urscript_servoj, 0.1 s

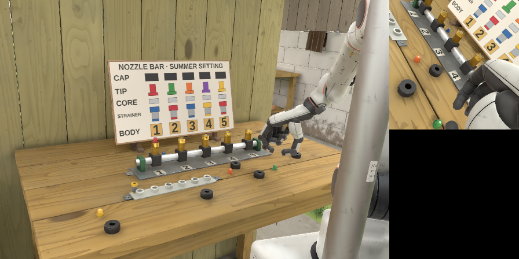R joints 27 9 117 33 62 -121, 544 -88 57, 3 3 -100, 70 72 4, 11, tips 24 44 155, 25 90 157, 9 62 105, -14 57 94, -30 56 84. Torso joints 426. Base. Camera -432 534 467, 91 -29 -29, -29 -96 5
servoj([0.4798, 0.1548, 2.0387, 0.5705, 1.0898, -2.1036])
rq_move(234)
set_thumb([0.024, 0.044, 0.155])
set_index([0.025, 0.090, 0.157])
set_middle([0.009, 0.062, 0.105])
set_ring([-0.014, 0.057, 0.094])
set_little([-0.030, 0.056, 0.084])
set_torso([0.426])
set_base([0.000, 0.000, 0.0000])

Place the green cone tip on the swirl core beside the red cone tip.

servoj([0.4792, 0.1588, 2.0431, 0.5779, 1.0828, -2.1094])
rq_move(235)
set_index([0.024, 0.089, 0.157])
set_middle([0.009, 0.062, 0.106])
set_ring([-0.014, 0.058, 0.094])
set_base([0.000, 0.000, 0.0001])
